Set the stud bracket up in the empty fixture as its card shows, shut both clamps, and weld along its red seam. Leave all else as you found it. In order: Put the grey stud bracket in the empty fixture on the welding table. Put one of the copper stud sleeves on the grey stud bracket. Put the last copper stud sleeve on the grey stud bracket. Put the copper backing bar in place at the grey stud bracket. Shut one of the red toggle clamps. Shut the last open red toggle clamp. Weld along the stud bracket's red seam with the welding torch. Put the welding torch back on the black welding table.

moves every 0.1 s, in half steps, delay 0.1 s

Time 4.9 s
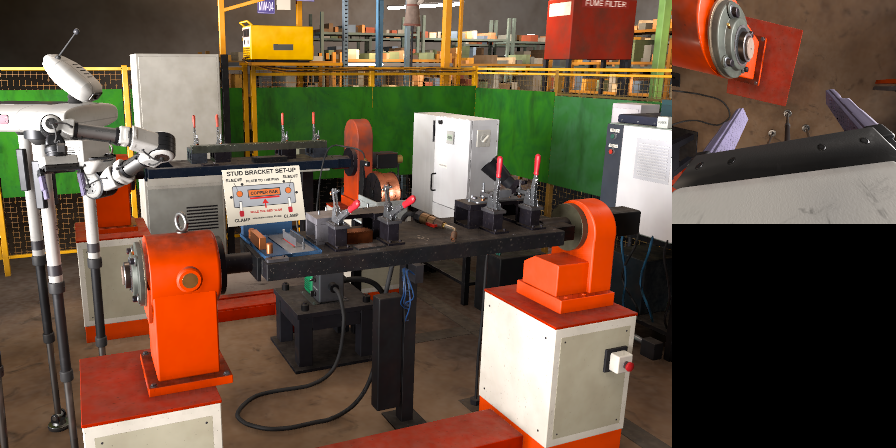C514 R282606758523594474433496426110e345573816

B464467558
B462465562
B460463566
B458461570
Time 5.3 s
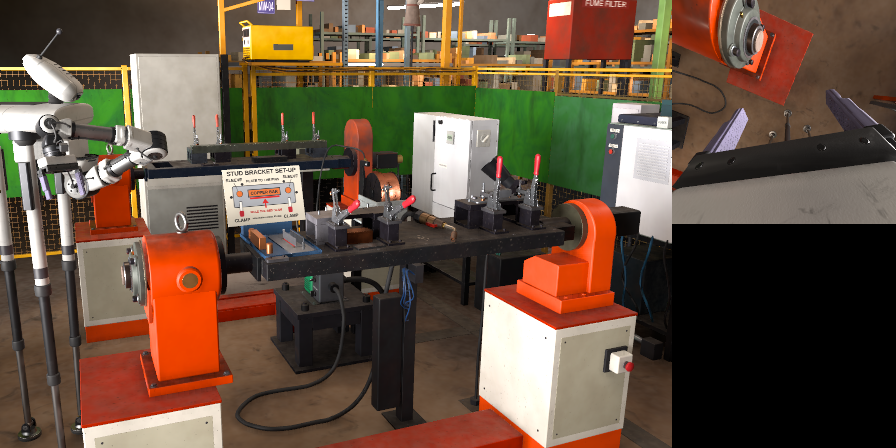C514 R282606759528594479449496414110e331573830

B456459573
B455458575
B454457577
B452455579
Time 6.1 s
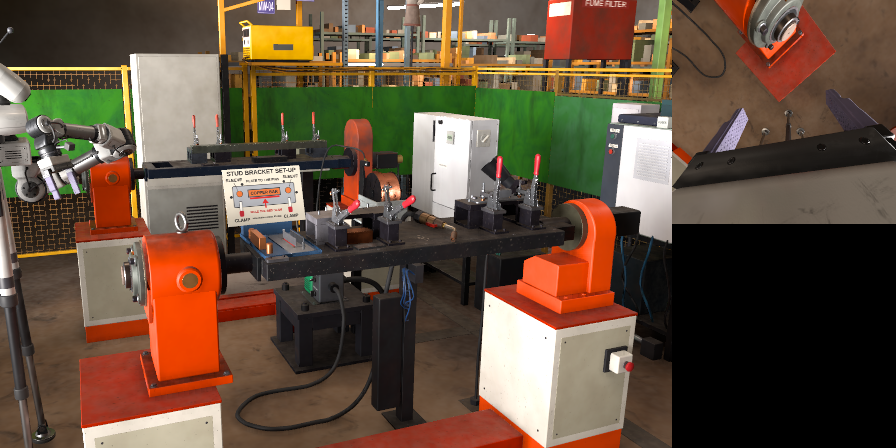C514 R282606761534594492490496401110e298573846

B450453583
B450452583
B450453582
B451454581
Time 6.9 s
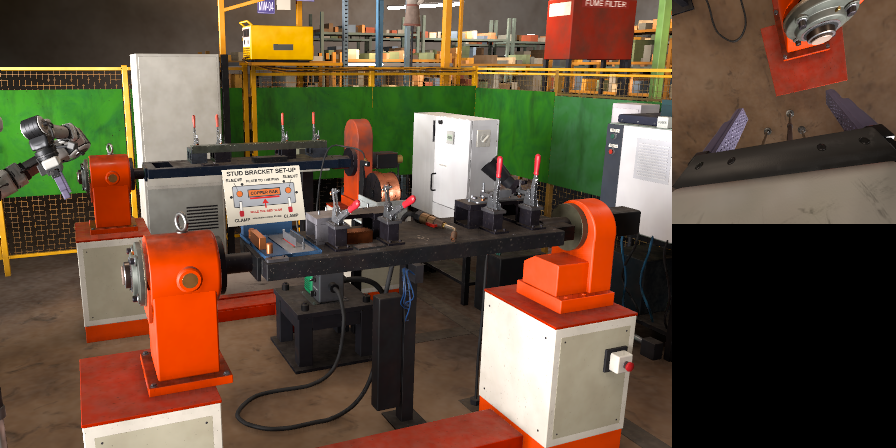C514 R281606764534594509539496408110e255573846

B458460570
B459462567
B461464564
B463467560
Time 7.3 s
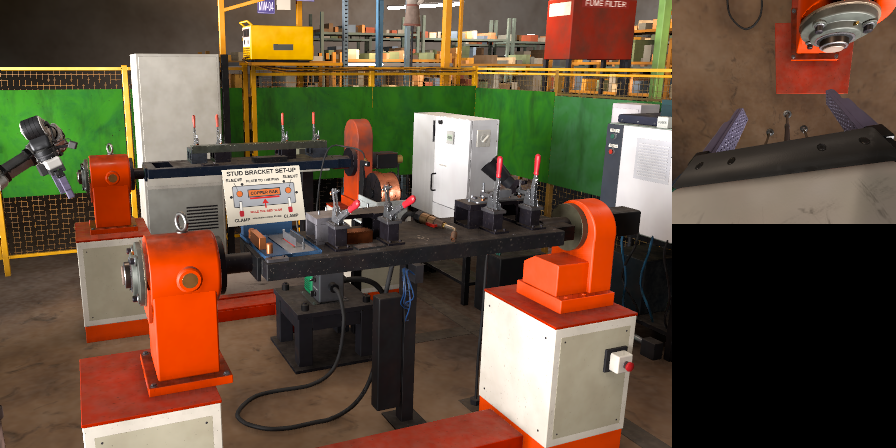C514 R280606765530594517559496420110e233573837

B466469556
B468472552
B471474547
B474477542
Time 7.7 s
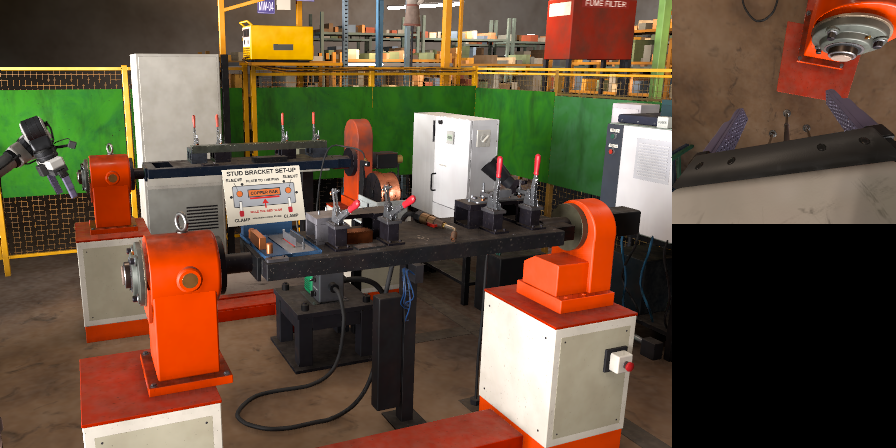C514 R280606766527594522571496429110e224573831

B477480537
B480483532
B483486527
B486489522
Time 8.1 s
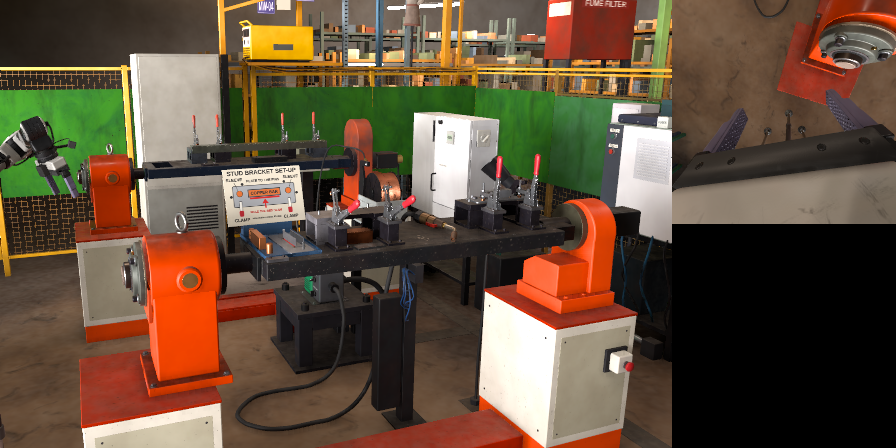C514 R279606766525594525578496438110e216573825

B490491516
B494494510
hold
hold
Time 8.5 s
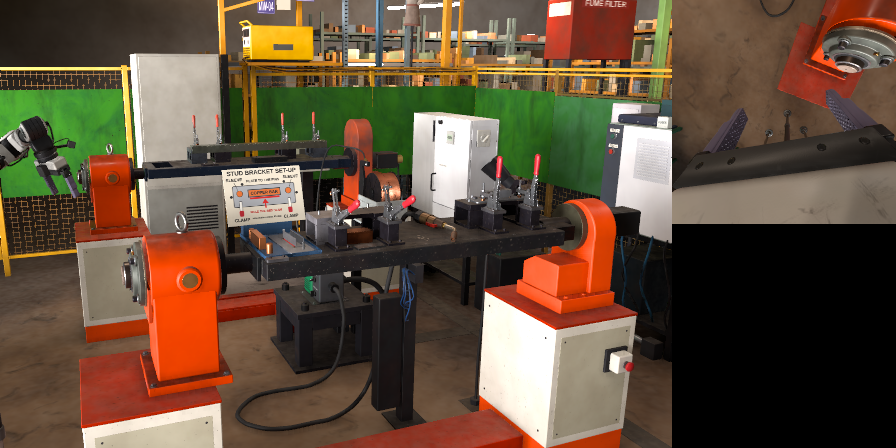C514 R279606766523594526581496442110e213573822

hold
hold
hold
hold
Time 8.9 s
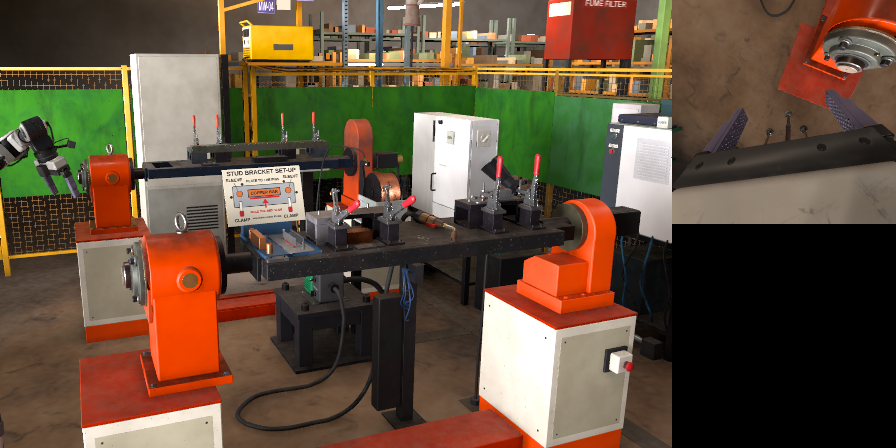C514 R279606766523594526581496442110e213573822

B496498501
B490496503
B484493505
B479490507
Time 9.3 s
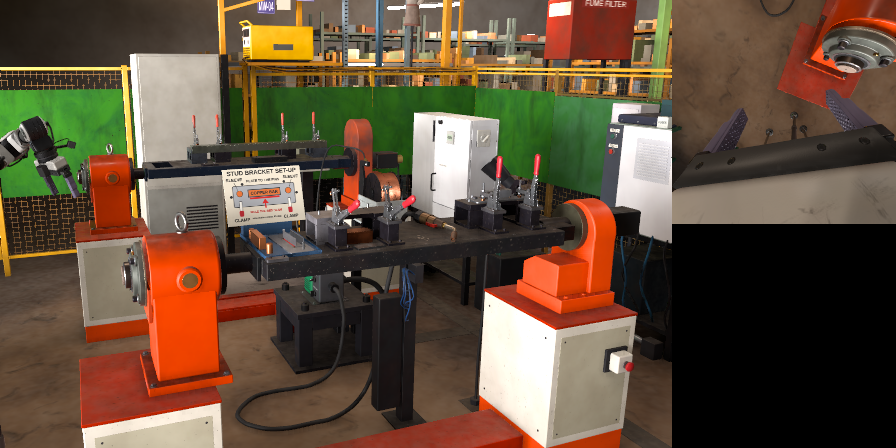C514 R279606765523594526582495442110e213573820

B474488508
B469486509
B463484511
B459481513
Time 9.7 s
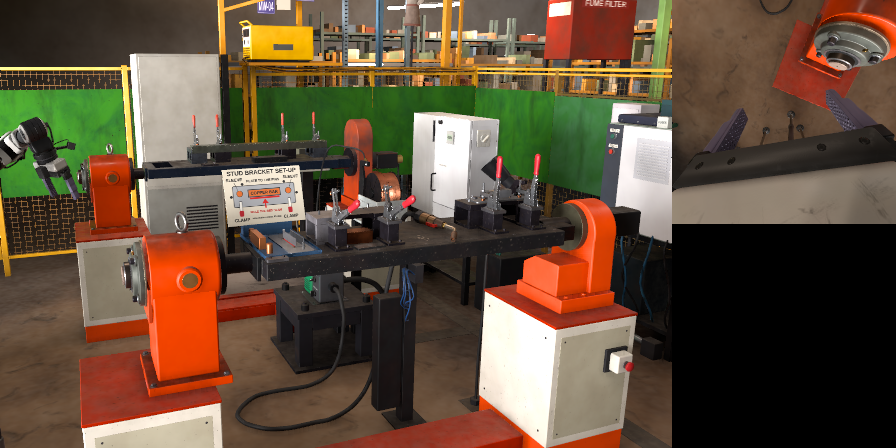C514 R282606756523594526583496444110e215573810

B455479514
B451477515
B447476516
B444474517
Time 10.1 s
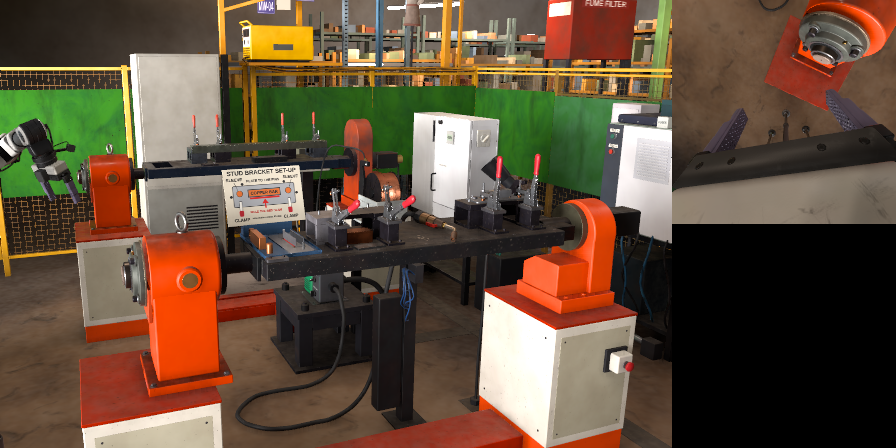C514 R288606741522594527585496448110e219573792

B441473518
B438471519
B436470520
B435470520
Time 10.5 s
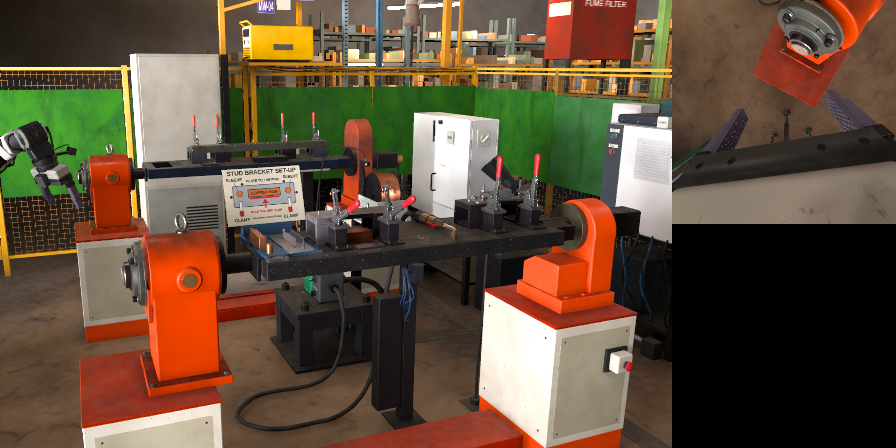C514 R297606721520594528588496453110e225573768

B435470520
B434469520
B433469521
B434469521
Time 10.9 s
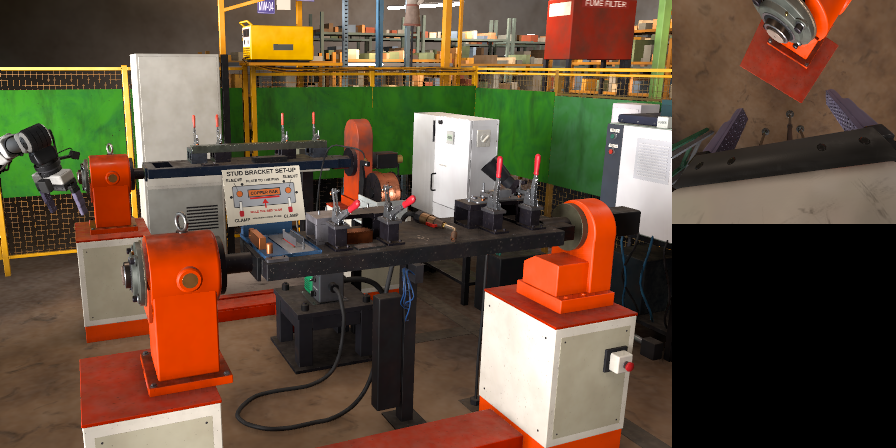C514 R309606699518594530591496458110e234573742

B435469520
B436470519
B438471519
B440472519
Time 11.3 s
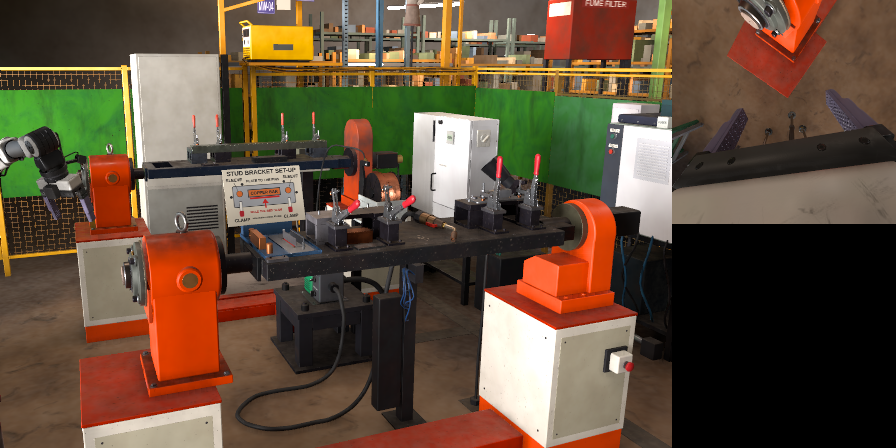C514 R323606676516594531593496464110e247573710

B443474518
B446475517
B449477515
B453478514
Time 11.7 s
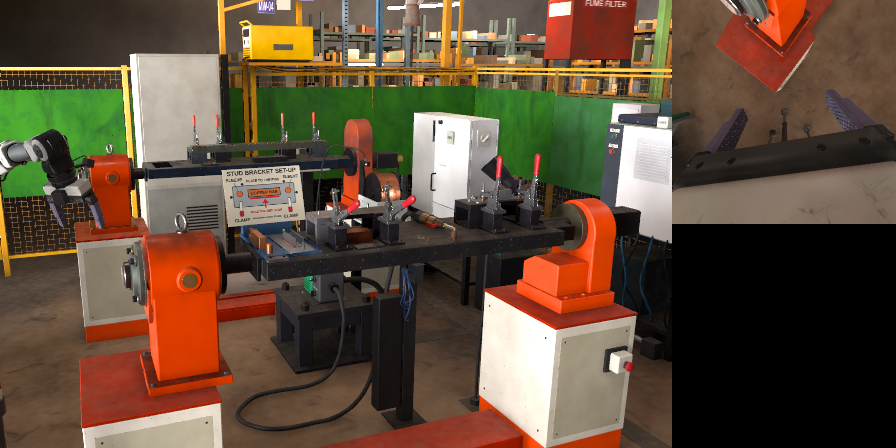C514 R334606661515594532595496469110e254573695

B457480513
B462483512
B467485510
B472487509
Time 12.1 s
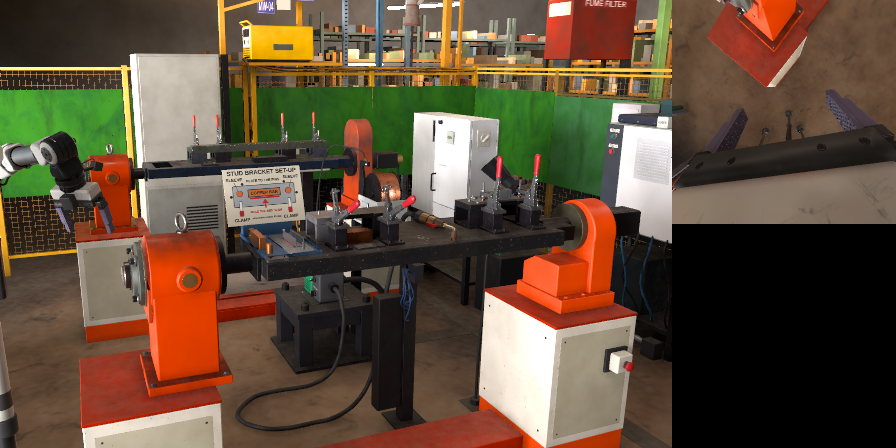C514 R344606648513594532596496473110e263573678

B477490507
B482493505
B488495504
B494497502
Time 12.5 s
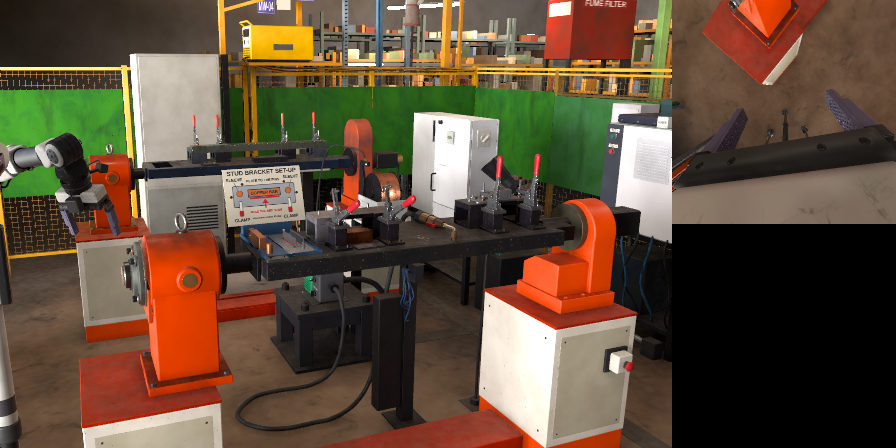C514 R349606641513594533597496475110e268573670

hold
B500498500
B500497500
B500495500
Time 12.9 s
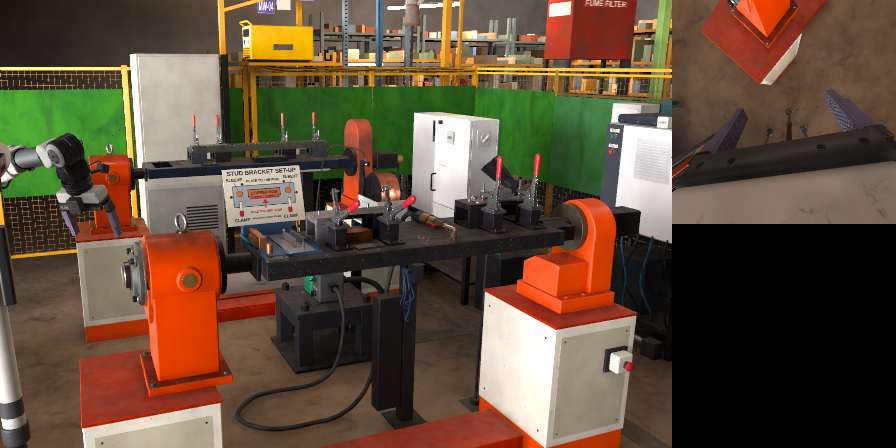C514 R350606640513594532597496475110e269573669

B499494500
B499492500
B500491500
B500489500
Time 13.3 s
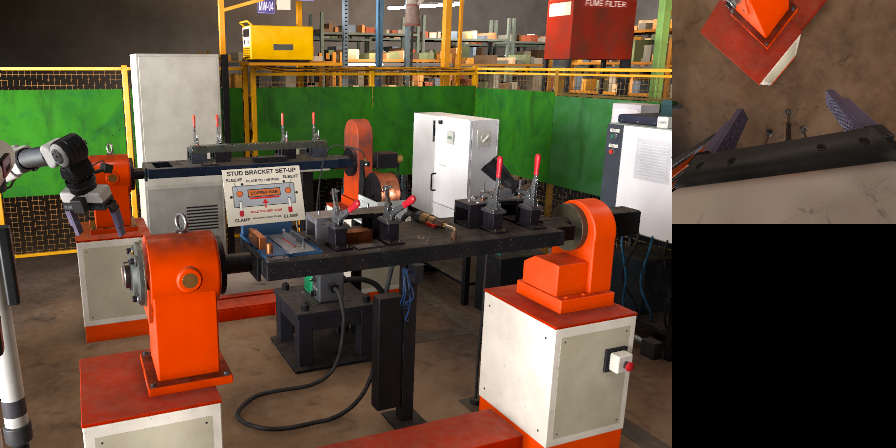C514 R353606641513594533597496475110e272573670

B499488500
B499486501
B500485501
B500483500
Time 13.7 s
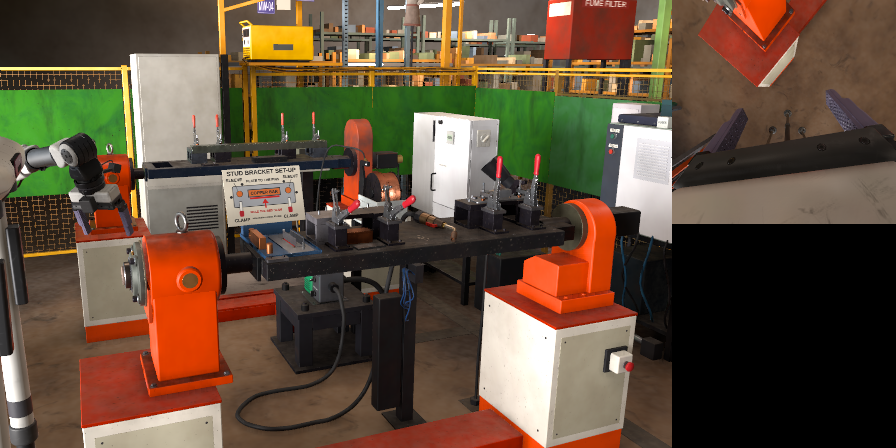C514 R357606643513594533597496475110e276573671

B499482500
B499480500
B499479500
B499477500
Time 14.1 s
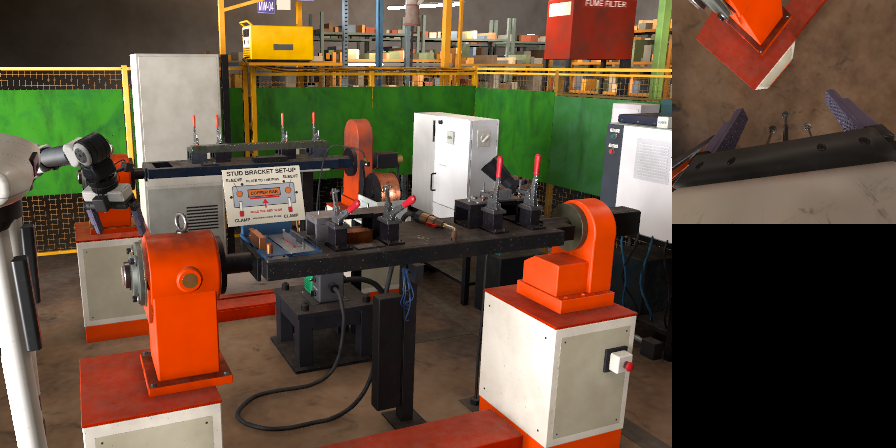C514 R365606645513594533597496475110e283573674

B499476500
B500475500
B500474500
B499472500
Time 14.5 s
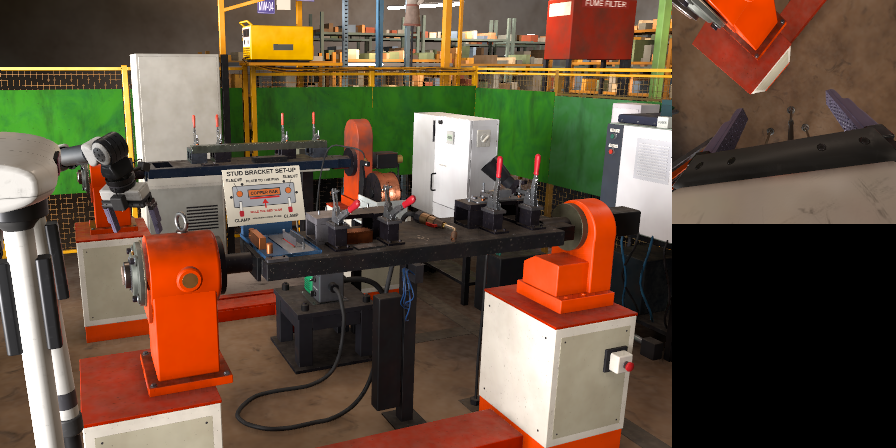C514 R374606649513594533597496475110e293573677

B499471501
B499470501
B499468500
B499467500
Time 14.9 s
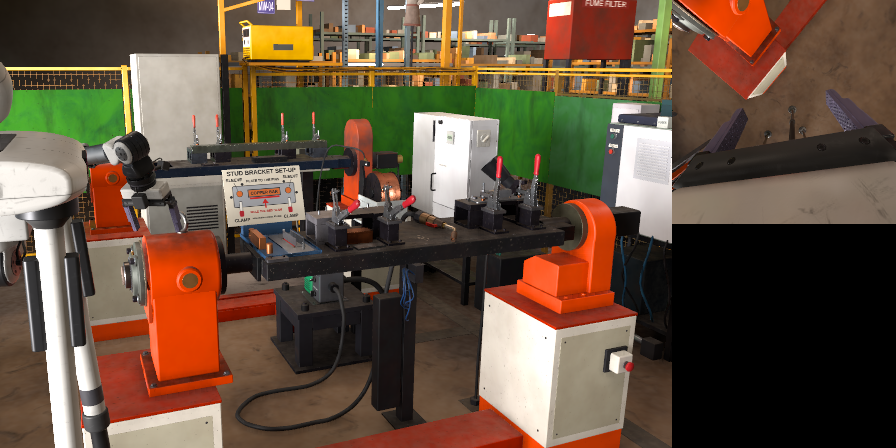C514 R386606653512594533597496475110e304573681

B499466500
B499465500
B499464500
B499463501
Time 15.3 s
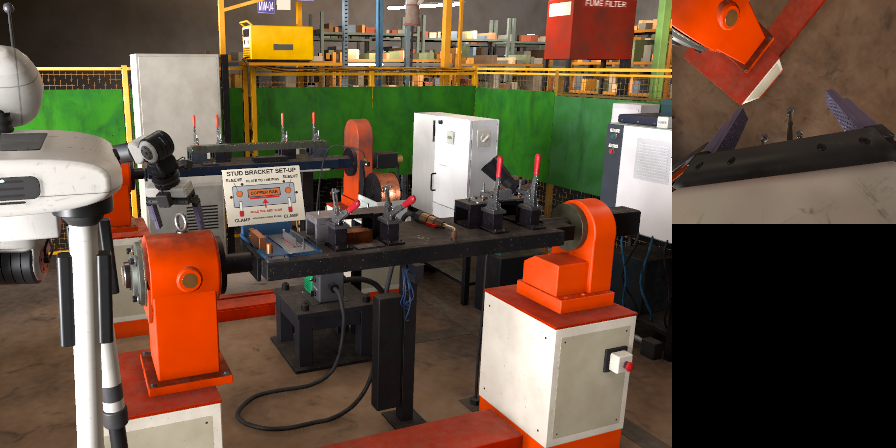C514 R400606658513594533597496475110e318573686

B498462501
B498462500
B499461500
B499460500
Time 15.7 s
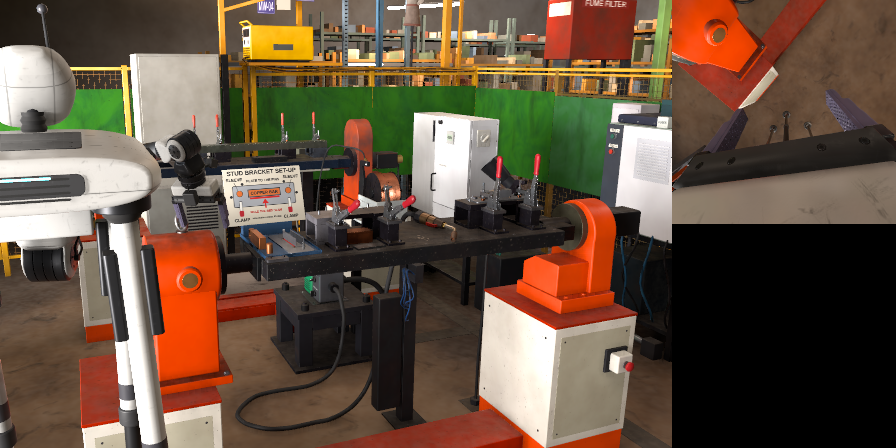C514 R415606664512594533597496476110e334573691

B499458500
B499458500
B498457501
B498457501
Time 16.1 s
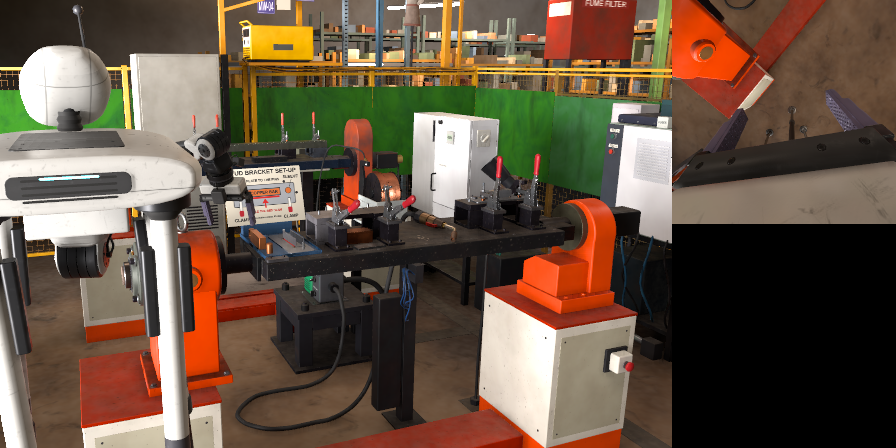C514 R432606670512594533597496476110e350573698

B499456500
B499455500
B499455500
B498455501
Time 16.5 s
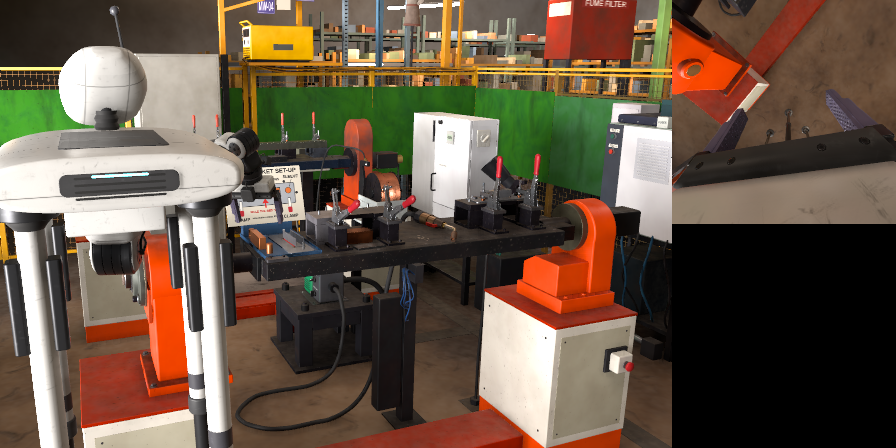C514 R450606676512594533597496476110e368573704

B498454501
B498454500
B499454500
B499453500
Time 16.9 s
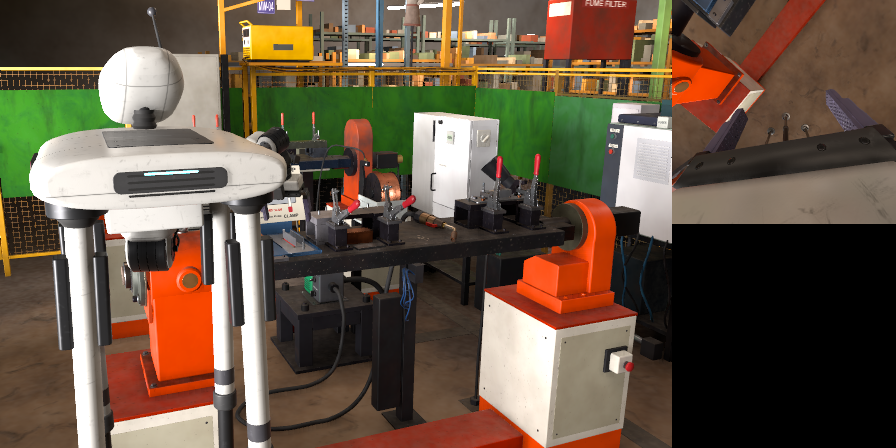C514 R469606683512594533597496476110e387573711

B499453501
B498453501
B498453500
B498453500
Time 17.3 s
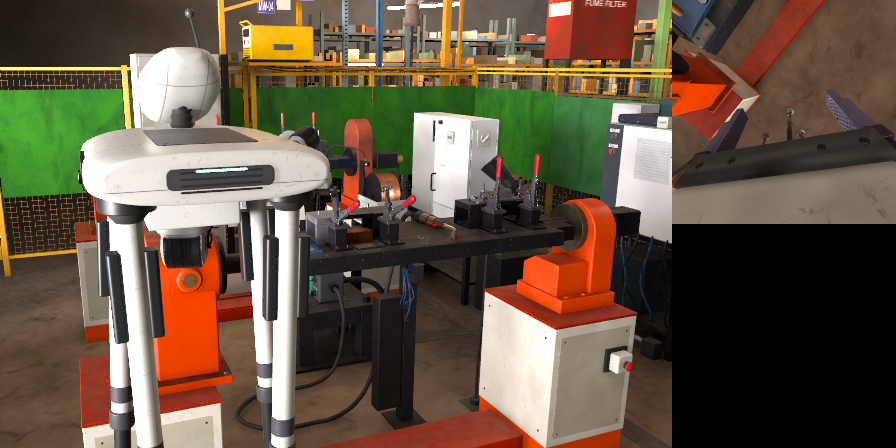C514 R488606690512594533597496476110e406573717

B499453500
B499453501
B499453500
B498453500
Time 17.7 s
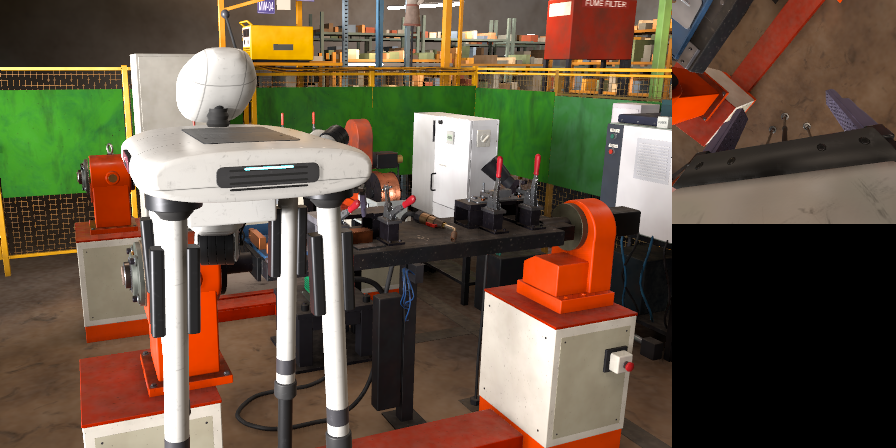C514 R509606698512594533597496476110e430573726

B498453500
B498453501
B499454501
B499455500
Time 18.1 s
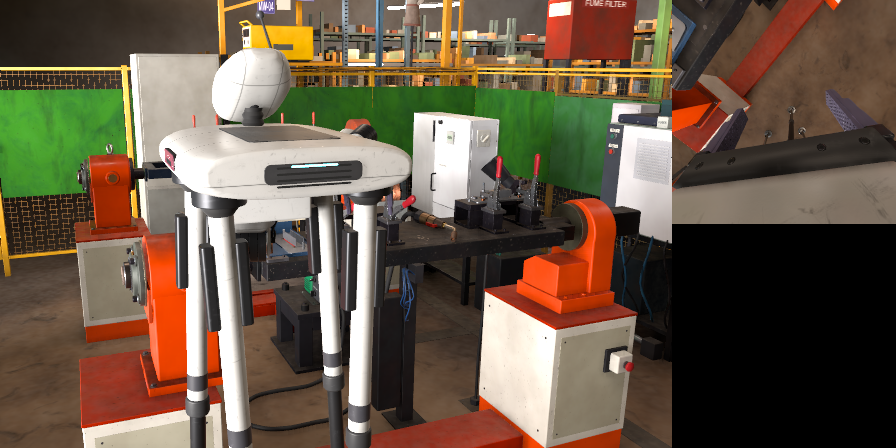C514 R526606704512594533597496476110e444573731

B499455500
B498455500
B498456501
B499457501
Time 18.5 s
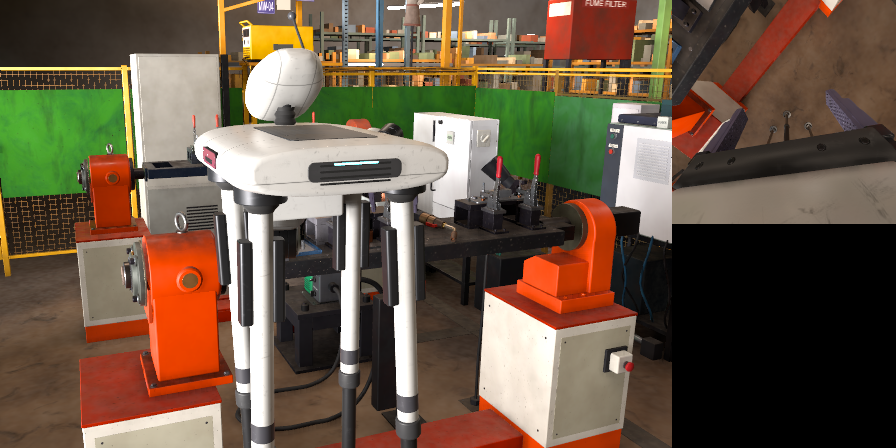C514 R547606712512594533597496476110e467573740

B499457500
B499458500
B498458500
B498459500
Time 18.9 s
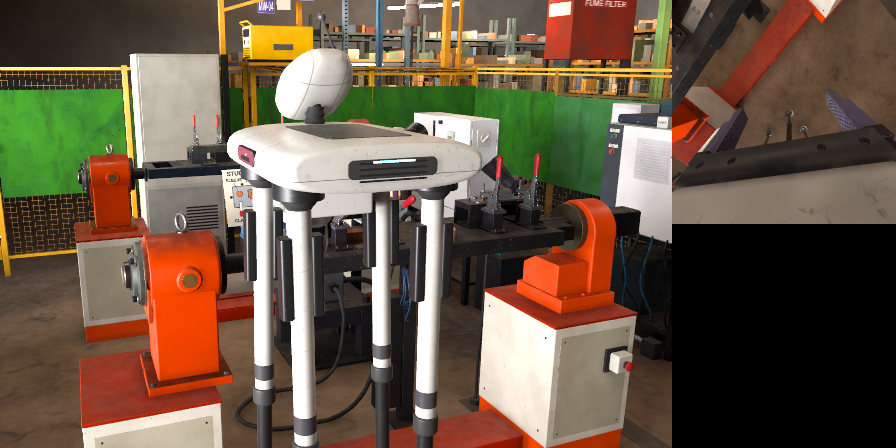C514 R564606718512594533597496476110e484573746

B499460500
B499461501
B499462501
B499463500
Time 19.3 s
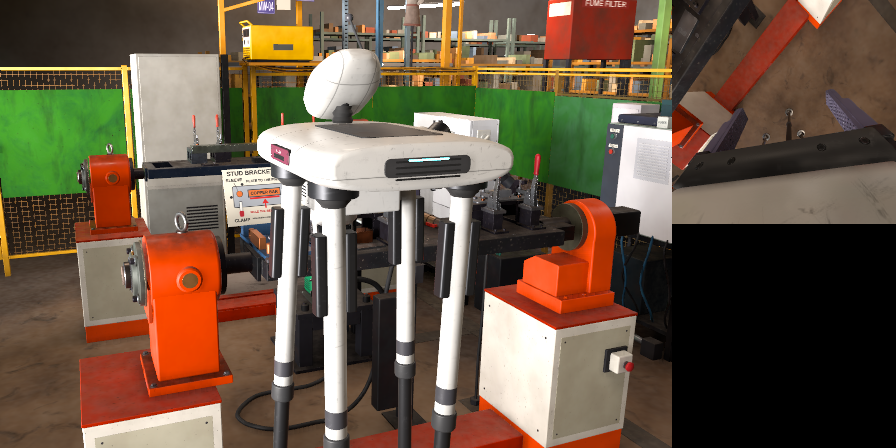C514 R578606723512594533597496476110e497573750

B499464500
B499465500
B499466500
B499467500
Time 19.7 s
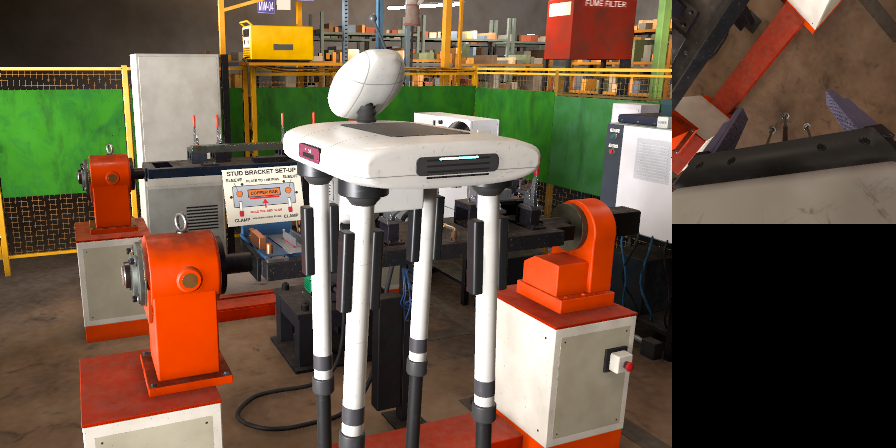C514 R593606729512594533597496477110e511573756

B499468501
B499469501
B499470500
B499472500
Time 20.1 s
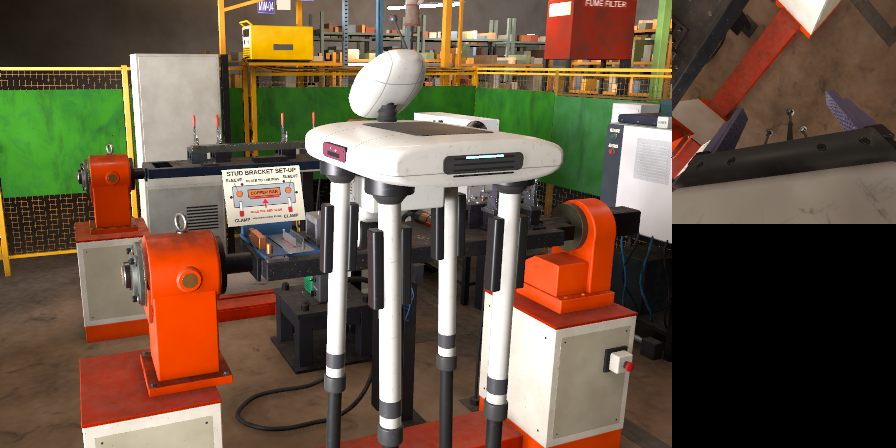C514 R606606734512594533597496477110e524573761

B499473500
B499475500
B499476500
B499477500
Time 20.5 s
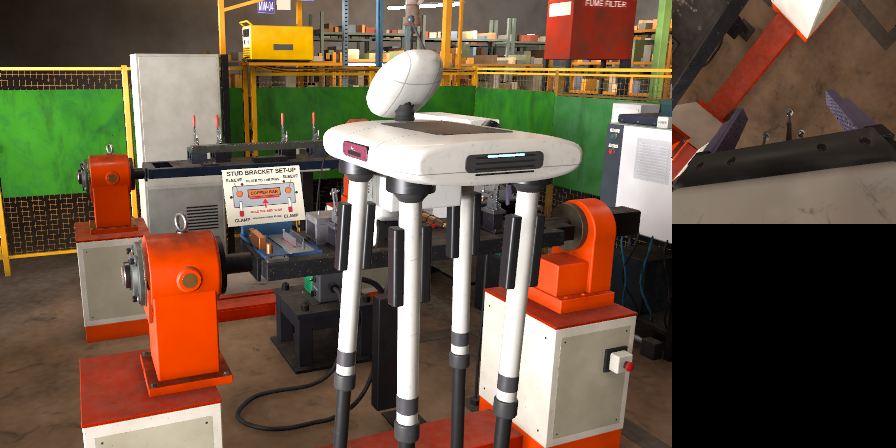C514 R618606738512594533597496477110e538573766

B499478500
B500480500
B500481501
B499483501
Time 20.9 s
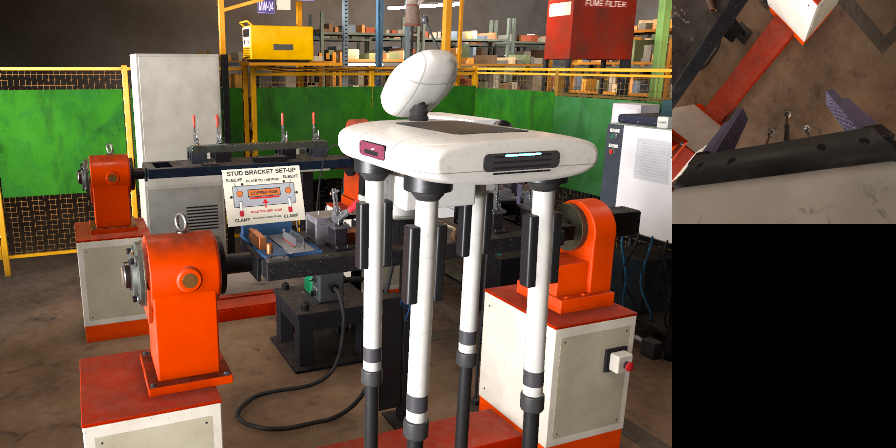C514 R626606741512594533597496477110e544573768

B499484500
B500486500
B500487500
B500489500
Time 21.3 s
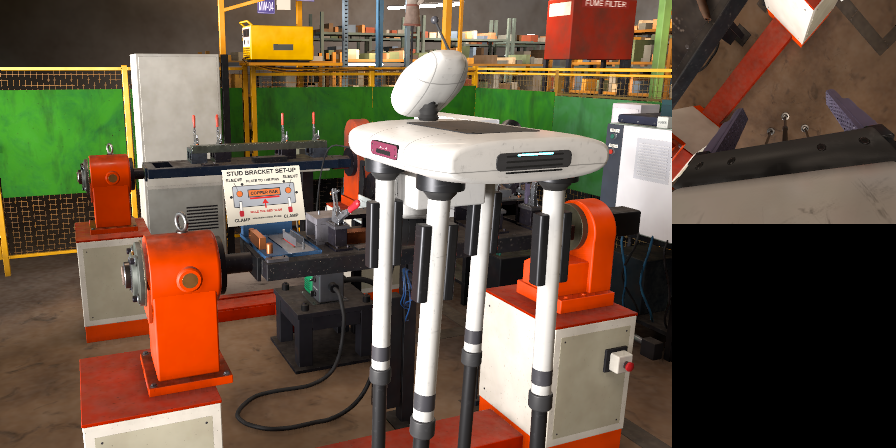C514 R633606744512594533597496477110e551573770

B499490500
B499492500
B500494500
B500495500
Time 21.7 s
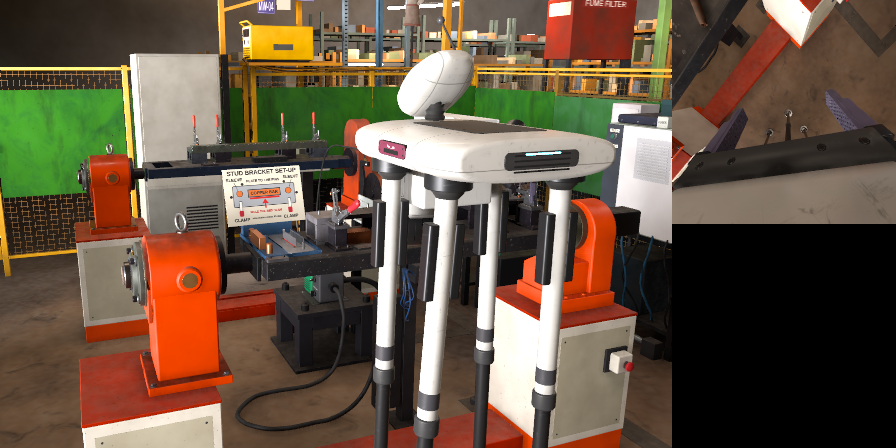C514 R637606745512594533597496477110e555573772

B500496500
hold
hold
hold
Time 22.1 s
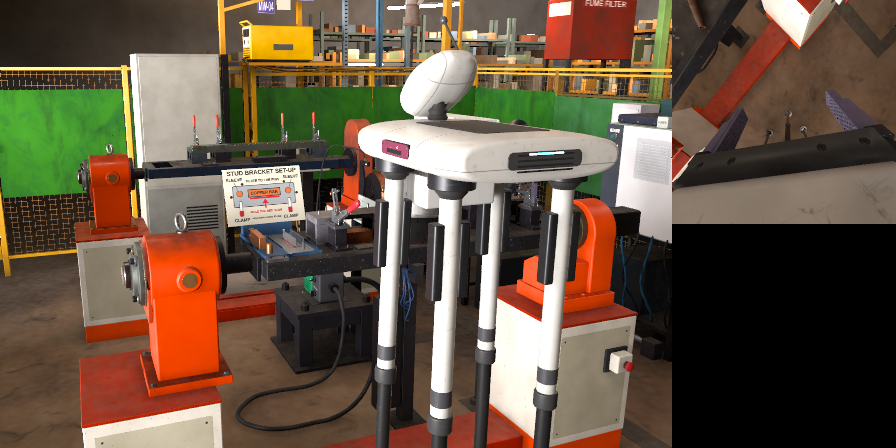C514 R638606746512594533597496477110e556573772

hold
hold
hold
R499500503
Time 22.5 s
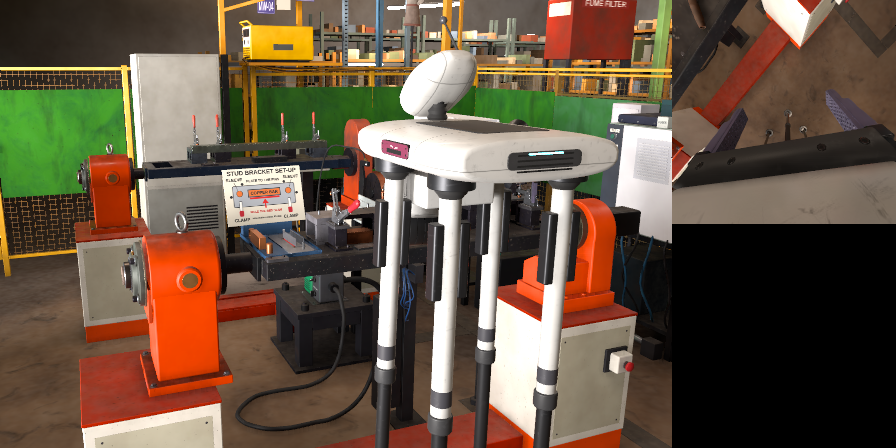C514 R638606746512594533597496477110e556573772

R497498512500498500500
R492498526497494499500
R486498540497492499500e466500498
R479496554497490499500e455494493
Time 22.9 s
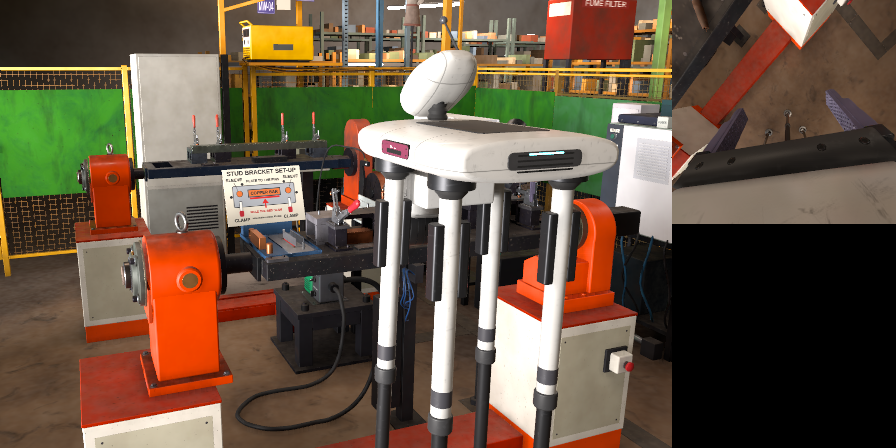C514 R637606749511594532598495479110e554574773

R472492568496488500500e446496492
R464492579495486498500e438500489
R452492591494482496500e427502486
R439492601496480495500e420502480
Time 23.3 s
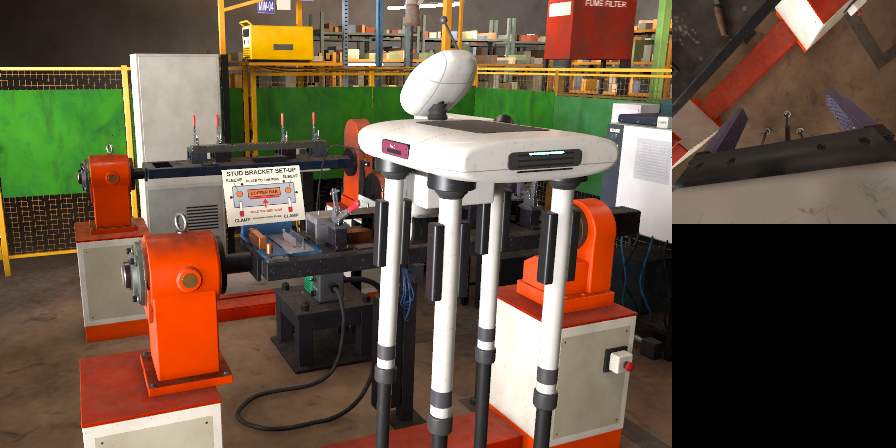C514 R630604765509595530599494489110e543573771

R425490608496478495500e417500473
R409488611497478495500e411500465
R391488613497476495500e409500456
R374488612499474494500e407502448
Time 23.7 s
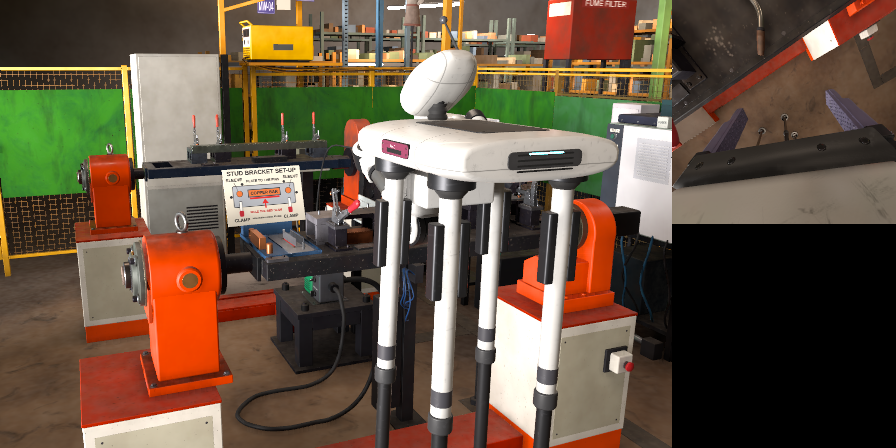C514 R613602789508596528599490506110e524574765

R358488606501474493500e410502440
R343488598502474495500e413500432
R330488584504472494500e418500428
R321486570506472495500e423500421
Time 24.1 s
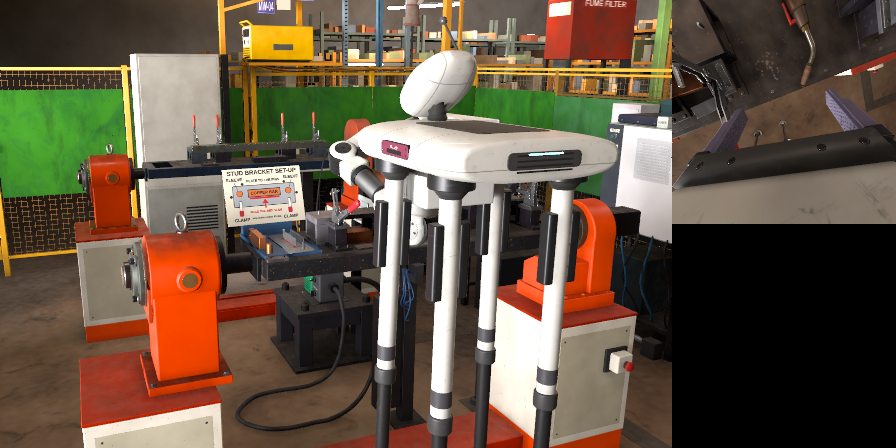C514 R581599811507595529596485525110e505574753

R313488554505474496500e431500418
R313490539505474497500e440500418
R314490523508474498500e448500418
R323490508508476498500e456500419
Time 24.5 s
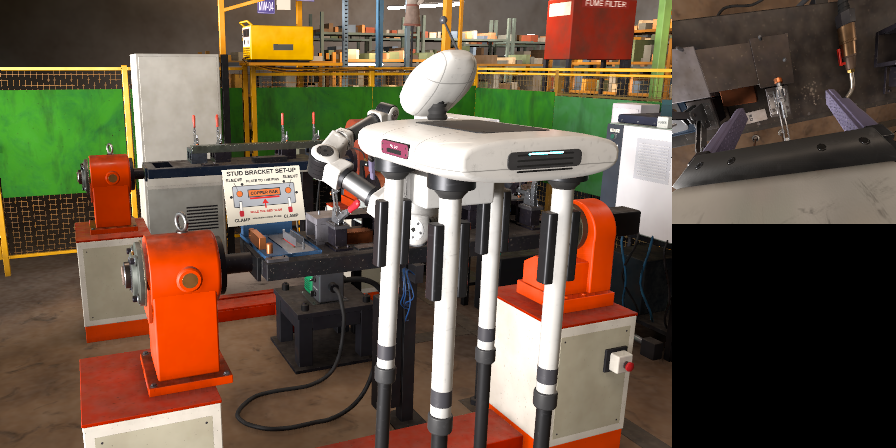C514 R535596822504594535587479545110e487575731

R334490494506478499500e464500424
R347492485505480502500e472500431
R365494479505482502500e478500439
R388494477505484502500e484498446
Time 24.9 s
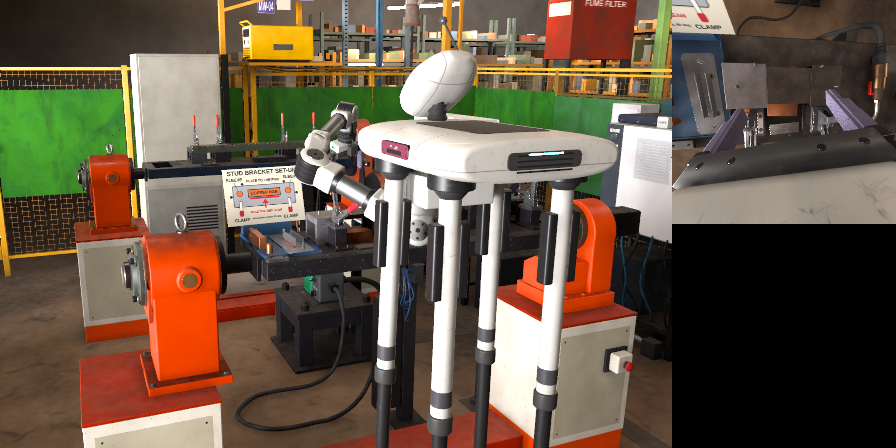C514 R505595820499592539580477555110e481575719

R409496476504488503500e489498457
R432498481504492503500e492500468
R456498487501494502500
R479500492500496500500
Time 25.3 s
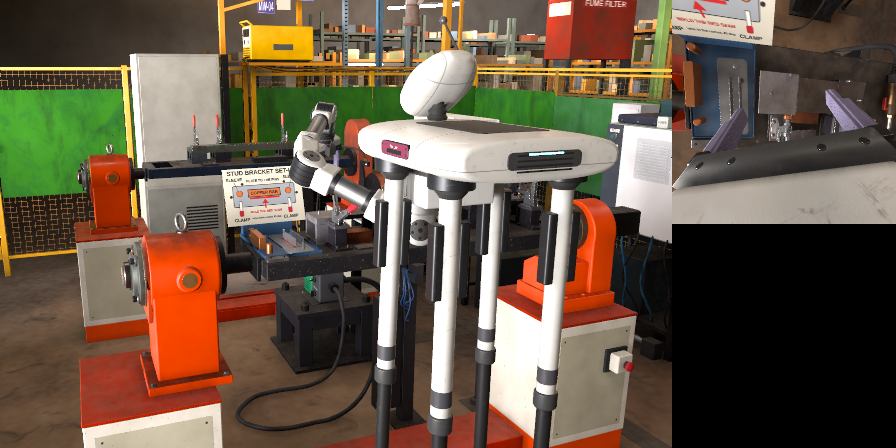C514 R487594816495591541576477561110e479575709

hold
R500500500
hold
hold
R497502499501500502500
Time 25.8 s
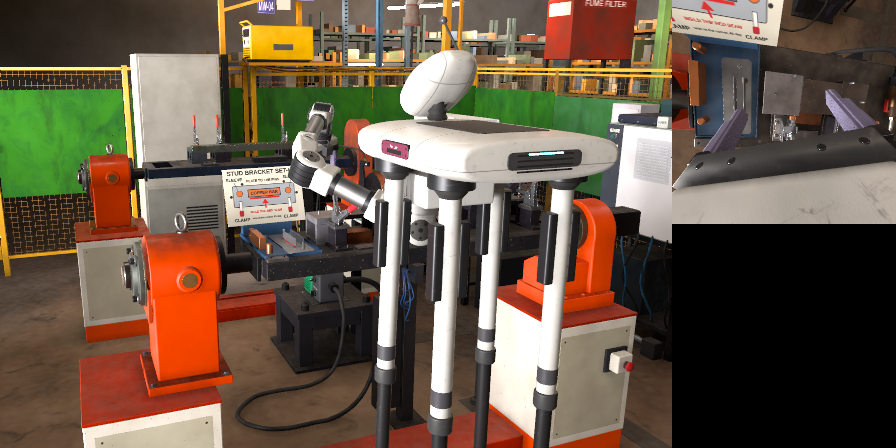C514 R485594815495591541575477562110e478575708

R487514491501504506500
R467536476501508511500
R446560459502514519500e482520438
R438576443502518523500
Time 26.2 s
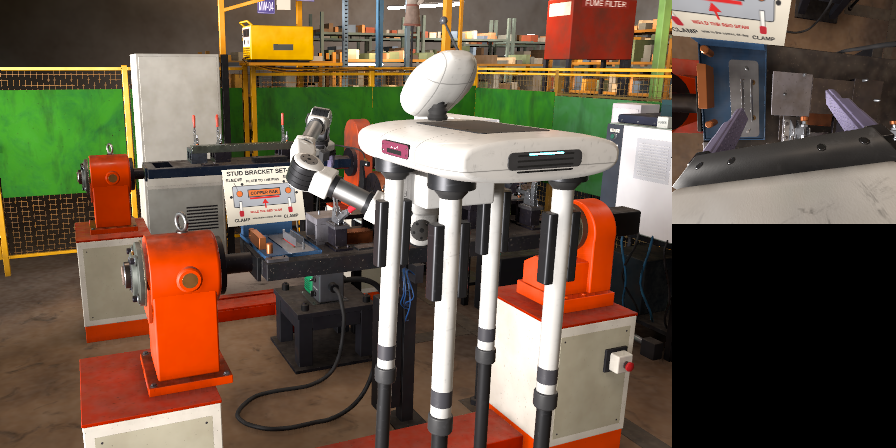C514 R481599812491590542579481558110e477577704

R442580432501522526500
R454574435500522524500e489534415
R468560446500520518500e496526429
R482538462499514512500e499516452
